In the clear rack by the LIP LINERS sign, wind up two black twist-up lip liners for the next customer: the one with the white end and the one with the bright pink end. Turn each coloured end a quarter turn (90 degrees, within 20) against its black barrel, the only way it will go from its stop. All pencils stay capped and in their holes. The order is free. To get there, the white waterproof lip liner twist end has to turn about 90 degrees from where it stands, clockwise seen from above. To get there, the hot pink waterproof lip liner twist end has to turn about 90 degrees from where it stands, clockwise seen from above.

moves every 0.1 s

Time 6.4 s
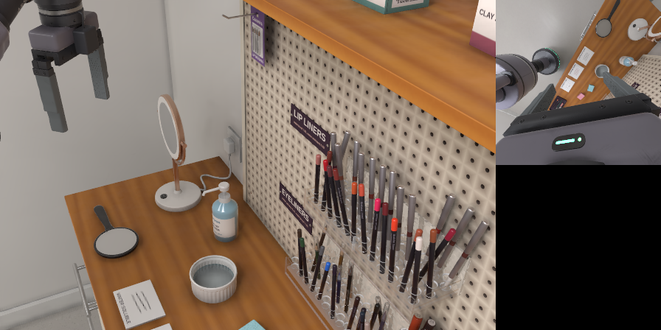C534 R432604445500600500534500594110e414576378

hold
R500503500e500503500
R500509500e500510500
R500518500e500515499
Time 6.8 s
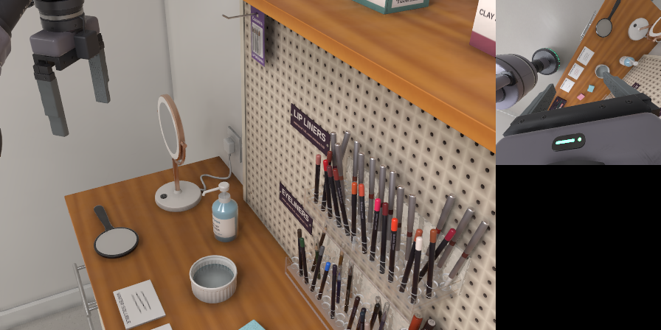C534 R432607445500600500534500594110e414578379

R500524500e499515495
R500525499e498513492
R500523499e499515495
R500518500e501525504
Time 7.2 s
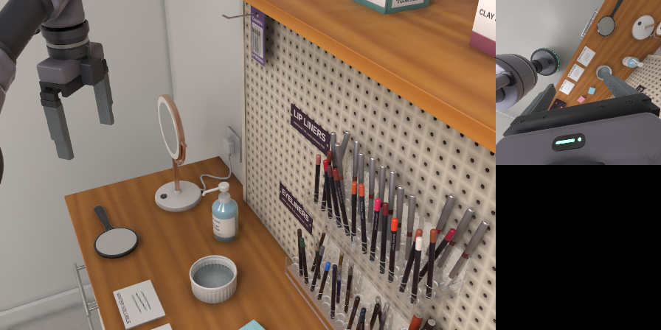C534 R432617445500600500534500594110e413585376

R500510501e502525508
Re501512505
hold
hold
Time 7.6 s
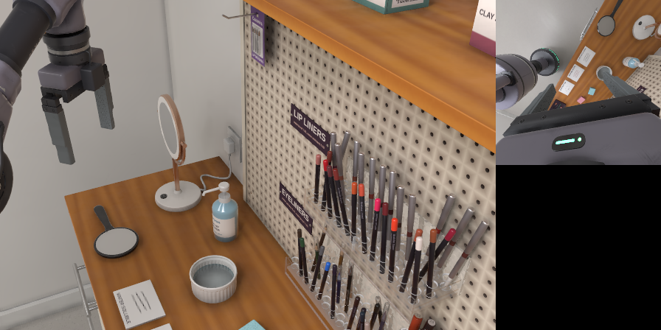C534 R432619445500600500534500594110e414591378

hold
R502501500500499500460
R511504497500495501460
R522507494500490502460
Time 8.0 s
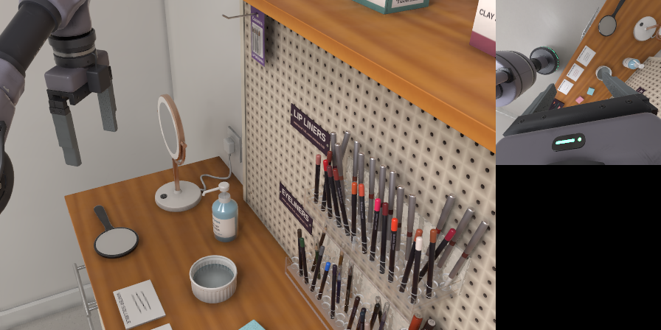C534 R434620445499600500531500595106e415590378

R535509489500484503460
R544508484501479503460
R549503477504475503462
R551498470507473503500
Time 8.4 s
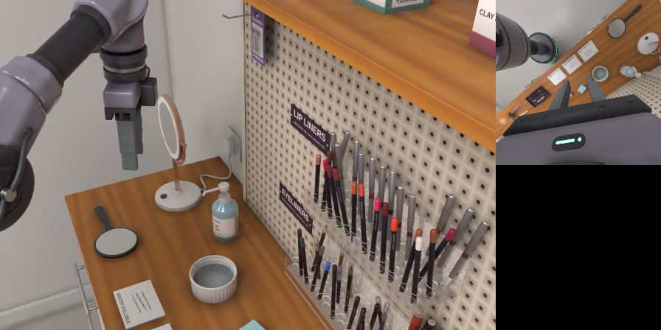C534 R454623436493600503495497600032e424586371

R549493465510473502500
R547490463512474500500
R544491461513474498500
R544495460514474496500
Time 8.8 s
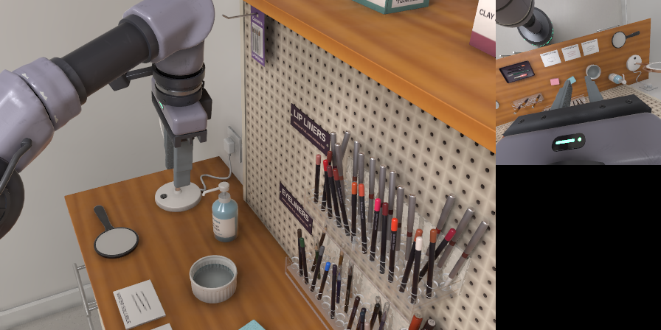C534 R472620422489598516461481590032e430576353

R545501461515476494500
R546508463516478492500
R548514467515482491500
R550517470513485489500
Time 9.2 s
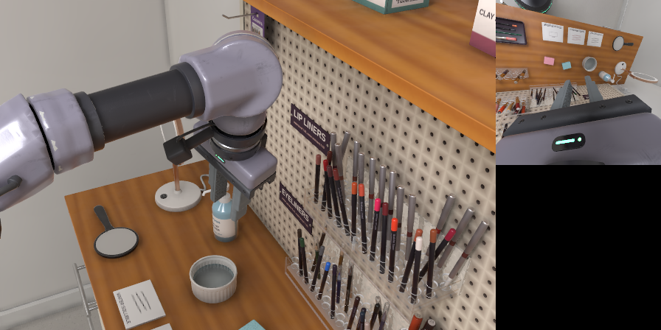C534 R495624404491592538429467563032e433571338

R553517473512488487500
R555515474512490486500
R556509473511493483500
R557502472509495481500
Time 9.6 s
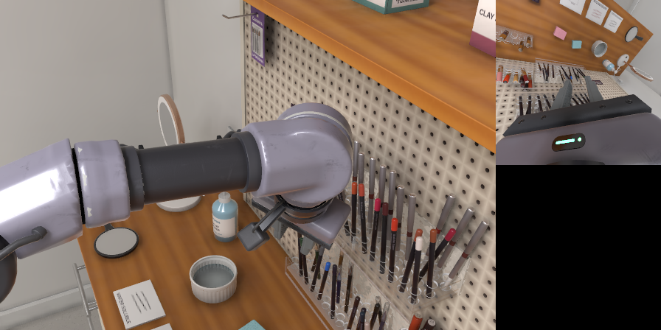C534 R519629392504585553415475546032e440573330

R556492470508496479500
R554486469507498478500
R548482470505499479500
R541480472503500481500
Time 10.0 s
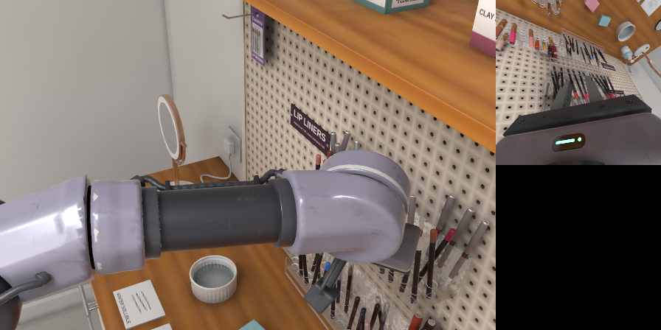C534 R539623380523576560409495541032e445575323

R531482478502501485500
R521486485501501489500
R510492493
R503497499500501498500
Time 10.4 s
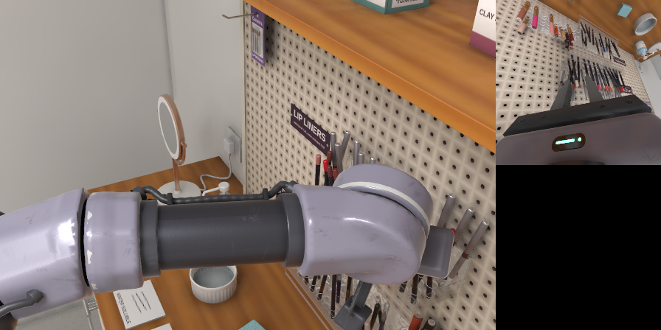C534 R548617372535570562409509541032e445575320

hold
R500500501500500499500
hold
hold
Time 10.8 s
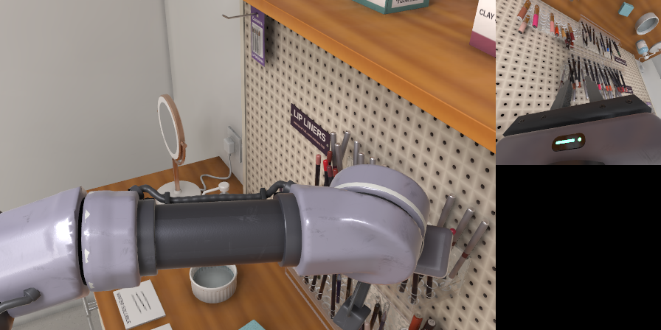C534 R549617372536570562410510542032e445574320

R505504506499500501493
R510508512497500502500
R513511515496500502500
R513510516496500501500
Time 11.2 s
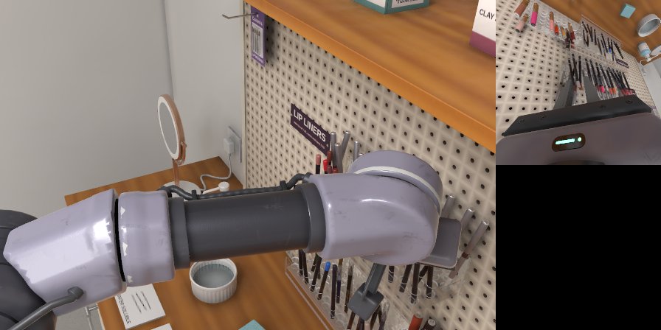C534 R552620376534573559409509541025e450579323

R511509514496501501493
R510508513496501501500
R508506512498500501500
R506504510
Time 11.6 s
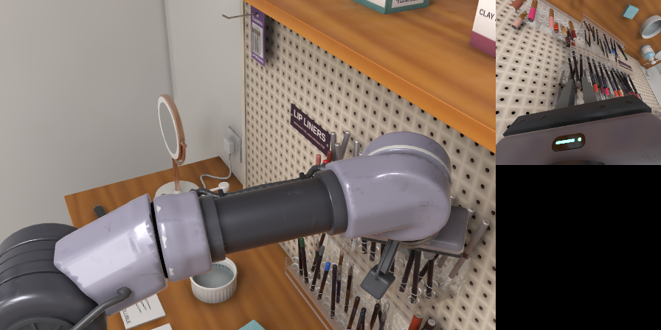C534 R557624383533577555409510541018e457586328

R503502505
hold
hold
R501500500500500500493
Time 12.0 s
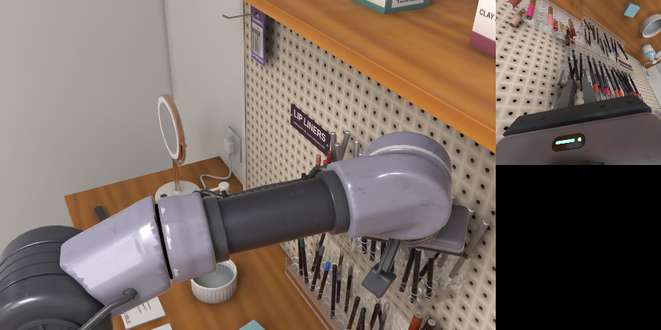C534 R557624383533577555409510541018e458587328

hold
R500500500
hold
R500500500500500500496
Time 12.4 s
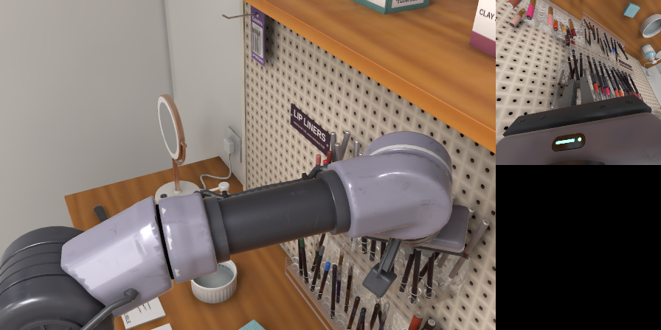C534 R557624383533577555409510541008e459588328

R500500500
R500500500500500500497
hold
hold
hold
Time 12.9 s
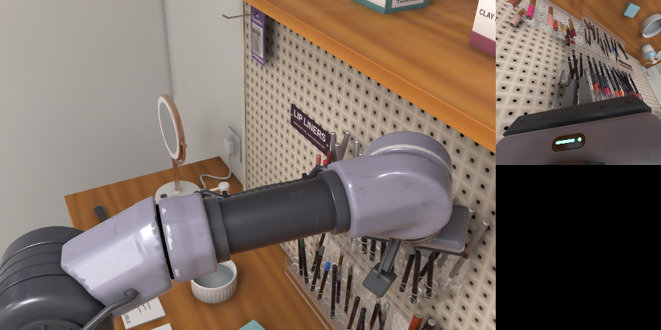C534 R557624383533577555409510541007e459588328

R500500495507499500500
R500501489515499499500
R500500485518499499500
R500501486517499499500
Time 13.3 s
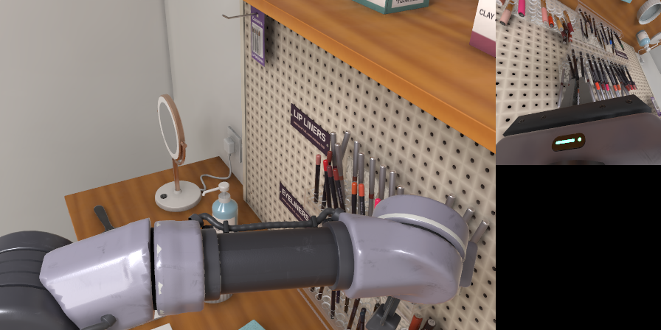C534 R557624379533563570409502541007e456584322

R501506493510500500500
R501509498504501500500
R501509501501505501500
R502509502499510503500
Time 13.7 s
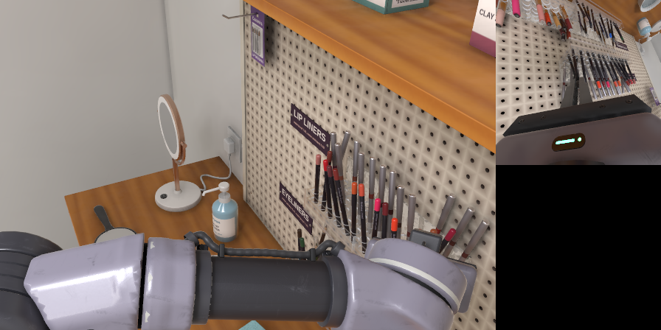C534 R557624377537557573411499546007e454581319

R502509503499514504500
R502509503500517504500
R501509502500519504500
R502509502499519505500
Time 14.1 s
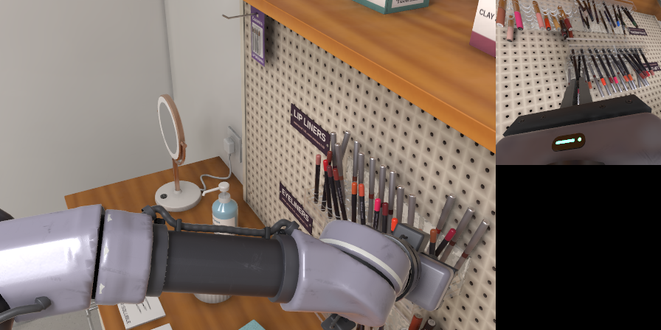C534 R557624377551557565423495564007e445575321

R502509503499519505500
R502509502499519505500
R501509502499519505500
R502509503500519505500
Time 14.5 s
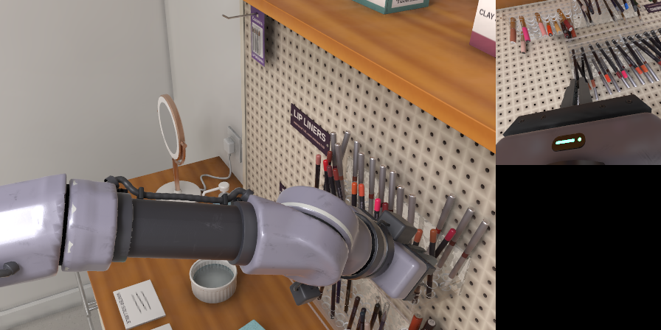C534 R557624377564559549445491583007e438571324

R502509503500519505500
R502509502500519505500
R502509502500520505500
R502509503500520505500
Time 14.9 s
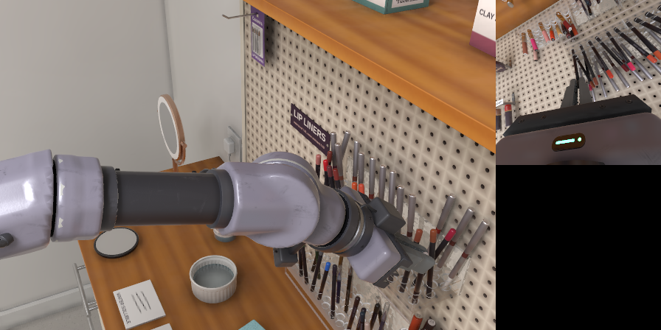C534 R557624377573562529474486596007e435569328

R502509503500519505500
R502509502500519505500
R503509501501520505500
R503509501501520505500
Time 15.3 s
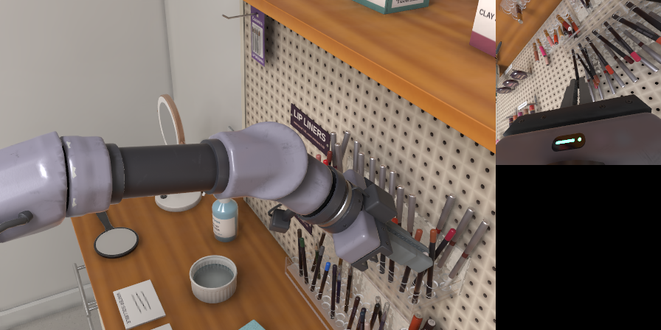C534 R557624377575565509503483599007e435571334

R503509502501520505500
R503509502501520505500
R503509502501519505500
R502509502501519505500
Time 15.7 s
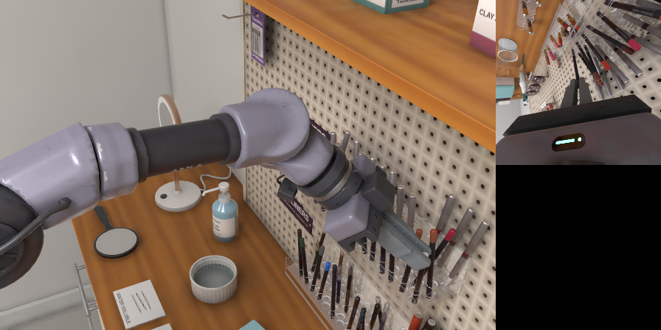C534 R557624377572569489531482593007e440576341

R503509501501520505500
R503509501501518504500
R502509502500511503500
hold
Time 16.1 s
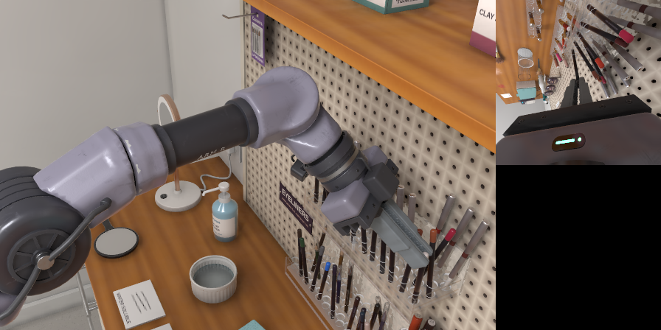C534 R557624378566571476550482585007e447585349

R502509501500501502500
hold
R503508501
R502504500
R501500499500500502509
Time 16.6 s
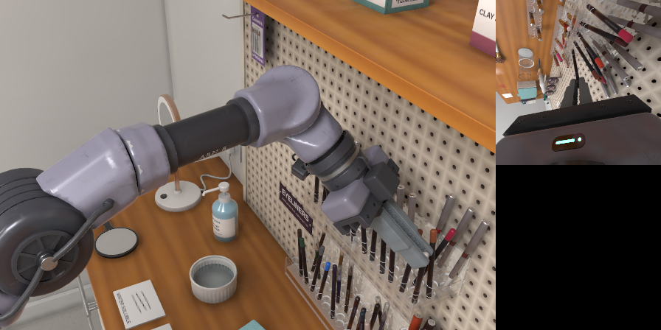C534 R557624378566571476550482584007e448586349

hold
R501500500
hold
hold
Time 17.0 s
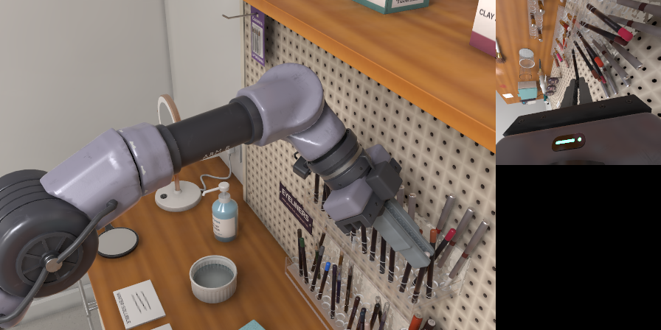C534 R557624377565572476551483584007e448586349

hold
hold
hold
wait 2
R494494501
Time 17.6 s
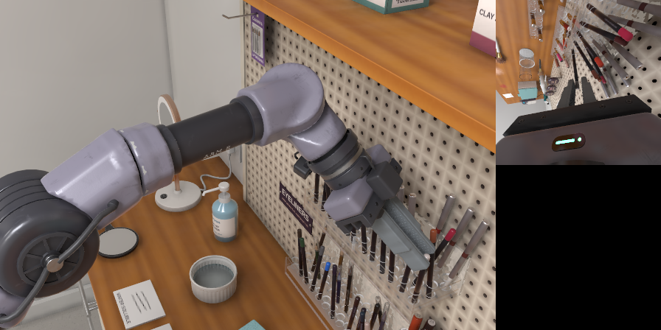C534 R557624377565572476551483584016e448586349

R487489503500498500516
R480487508497489499500
R475487512493478498500
R473490516492472497500
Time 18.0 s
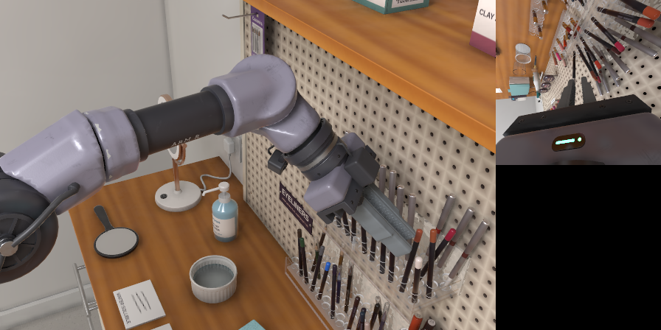C534 R550619381570570483535487593016e438577345

R473493519492471498500
R475495522492471498500
R477496524492471498500
R479498525492471498500
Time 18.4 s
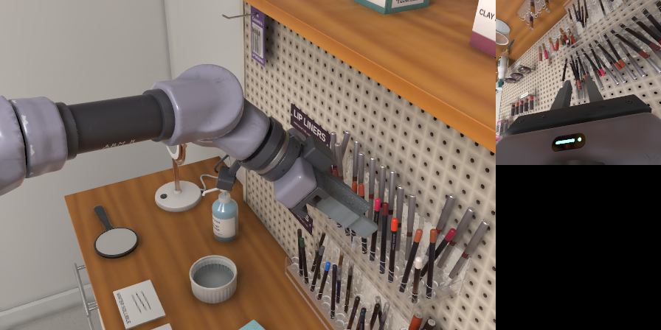C534 R540617389575566504498497600032e425567336

R483499526493472498500
R493500522494477499500
R501501516496483500500
R504502509498491500500
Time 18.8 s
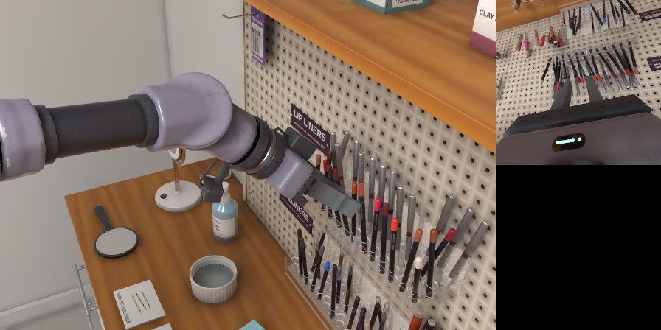C534 R534616399571566525459509591032e423566334

hold
hold
hold
R507504503499500502493
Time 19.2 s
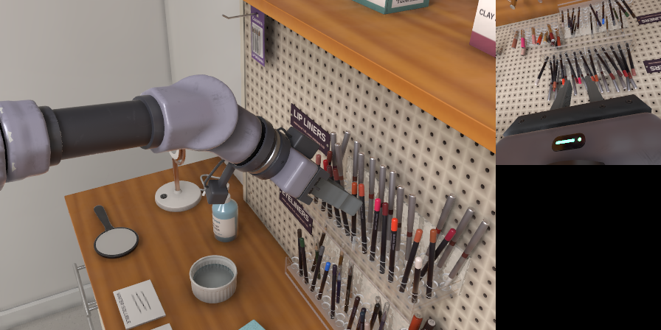C534 R535617400571566527457510590032e423566334

R513508506498500503500
R518511507498500504500
R518510507498500504500
R517508506498500504493
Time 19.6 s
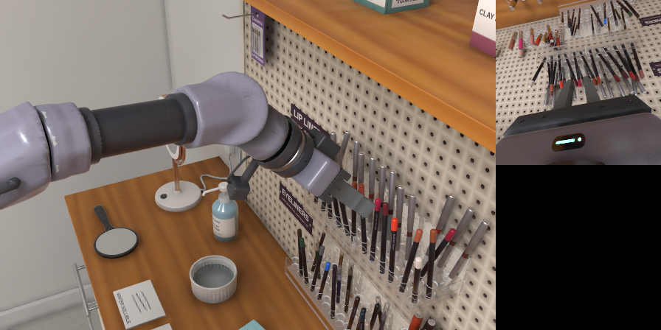C534 R542621403566571524457510590025e432571339

R515507506499501503500
R513507505
R510505504500500500500
R505502502
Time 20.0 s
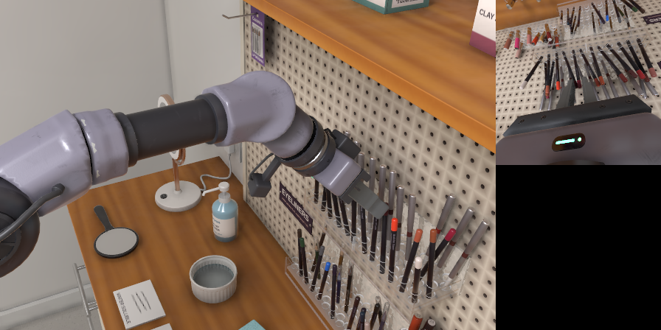C534 R547624405564573523457510590018e438576343

hold
R500500500
R500500500500500500493
hold
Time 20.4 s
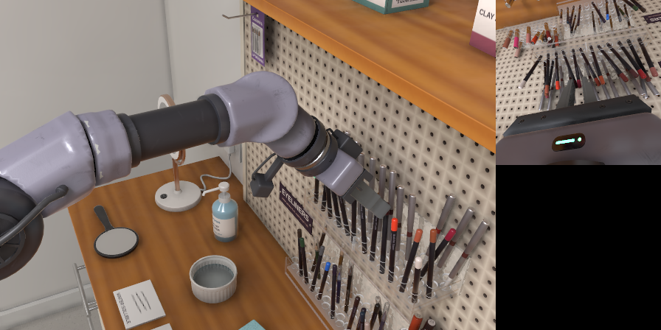C534 R548624405564573523457510590018e439576344

hold
R500500500500500500496
hold
R500500500500500500497
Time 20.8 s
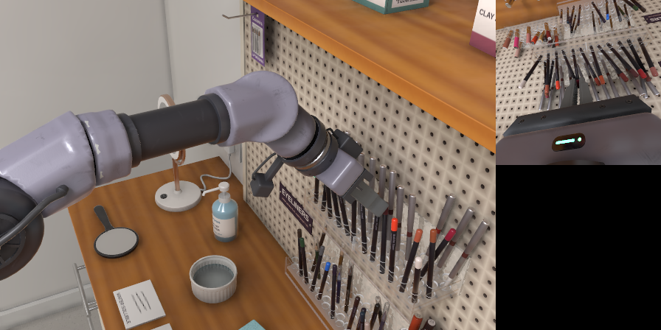C534 R548623405564573523457510590008e439576344

hold
hold
hold
hold
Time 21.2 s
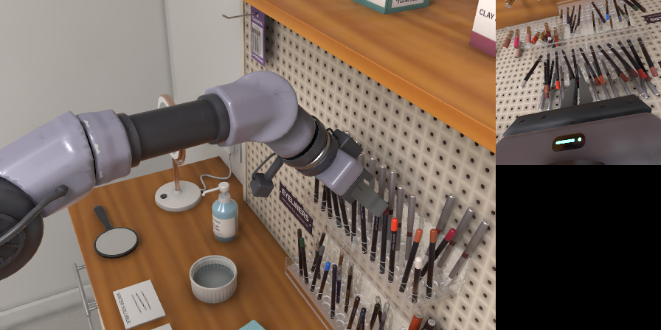C534 R548623405564573523457510590007e439576344

R499501497504499498500
R497501493508499495500
R496500491510499494500
R496501492509499495500
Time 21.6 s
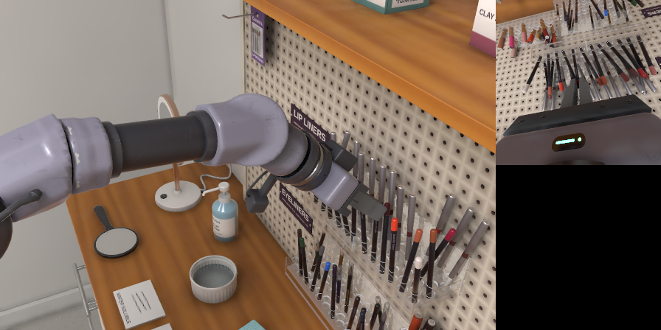C534 R547624403568566531456503590007e434572338

R499505495505500497500
R500509498502501499500
R501509500501506501500
R502509501500512503500
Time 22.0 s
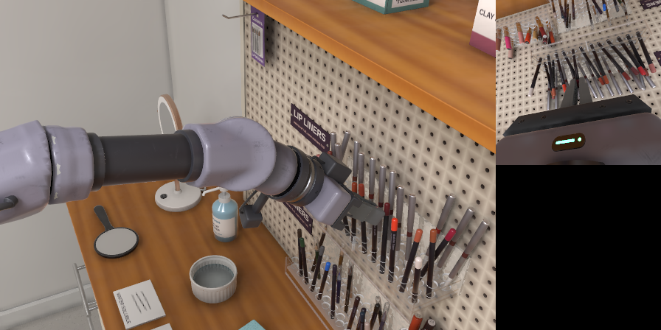C534 R546624401572561533459499591007e431570336

R502509502500516503500
R502509502501519503500
R503509501501520503500
R503509501501520503500
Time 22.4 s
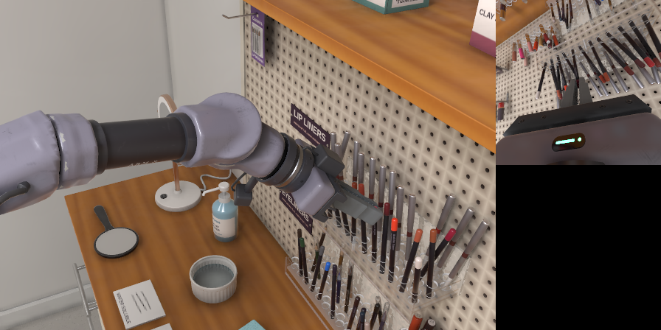C534 R546624401577562515484496599007e432572342

R503509501501520503500
R503509501501520503500
R503509500501520503500
R503509500501520503500
